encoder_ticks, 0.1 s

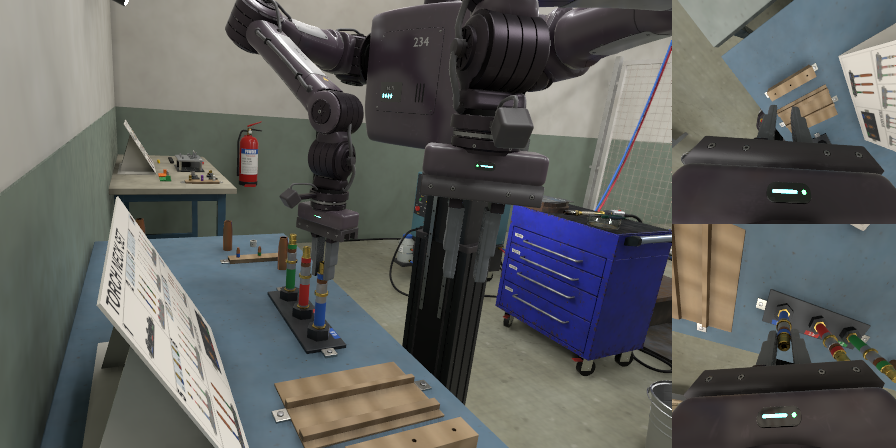R joints 98 -2 -122 102 -57 1 4, 348 45 141, 0 0 -100, 15 -99 0, 19. L joints 120 70 -123 101 -84 9 -23, 449 400 286, 0 0 -100, 63 -78 0, 20. Torso joints 827. Base. Camera 837 644 434, -63 -74 -25, -77 63 8
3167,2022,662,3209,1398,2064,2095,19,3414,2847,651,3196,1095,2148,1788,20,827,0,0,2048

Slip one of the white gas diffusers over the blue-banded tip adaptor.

3123,2044,706,3197,1343,2037,2362,0,3415,2847,652,3196,1094,2149,1788,20,826,0,0,2048
